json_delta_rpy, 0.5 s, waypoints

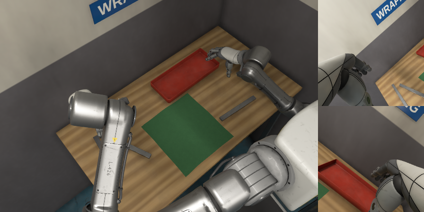R 604 -120 191, 24 8 -97, 94 24 26, 104, tips 9 -10 133, 25 112 135, 6 113 135, -11 113 131. L 458 496 508, 0 0 -100, -100 0 0, 104, tips 9 10 133, 25 -112 135, 7 -113 135, -11 -113 131. Base. Camera -31 541 1269, 47 -25 -85, -51 -86 -3

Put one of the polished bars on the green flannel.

{"right": {"position": {"x": -42.3, "y": -51.4, "z": -59.2}, "rotation": {"roll": -4.4, "pitch": 14.2, "yaw": -6.3}, "thumb": {"thumb_x": 0.0, "thumb_y": 0.1, "thumb_z": 0.0}, "index": {"index_x": 0.0, "index_y": -0.1, "index_z": 0.0}, "middle": {"middle_x": 0.1, "middle_y": -0.1, "middle_z": 0.0}, "ring": {"ring_x": 0.0, "ring_y": -0.2, "ring_z": 0.0}}, "left": {"position": {"x": 0.2, "y": -0.2, "z": -0.2}}, "base": {"forward": -0.1, "left": -0.1, "turn_left": 0.0}}
